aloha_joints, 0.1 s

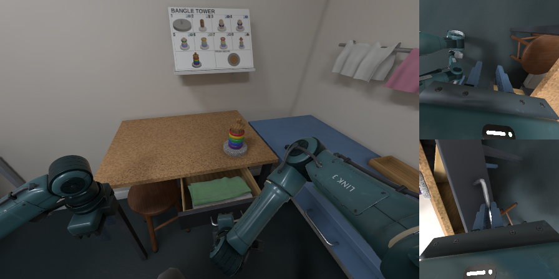R joints 77 17 -135 115 -157 94 42, 392 -150 728, 67 -31 -67, -71 0 -71, 10. L joints 49 48 -54 121 68 -107 152, 376 205 865, 0 2 -100, 100 0 0, 32. Torso joints 359. Base. Head -12 35. Camera 116 -18 1304, 80 -17 -57, -21 -98 0
[0.858, 0.837, -0.945, 2.118, 1.194, -1.863, 2.651, 0.29, 1.346, 0.296, -2.365, 2.001, -2.735, 1.638, 0.725, 0.09, 0.359, 0.000, 0.000, 0.000, -0.208, 0.609]

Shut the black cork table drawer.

[0.858, 0.837, -0.946, 2.118, 1.194, -1.863, 2.651, 0.29, 1.351, 0.305, -2.359, 1.989, -2.732, 1.620, 0.721, 0.06, 0.359, 0.000, 0.000, 0.000, -0.208, 0.611]
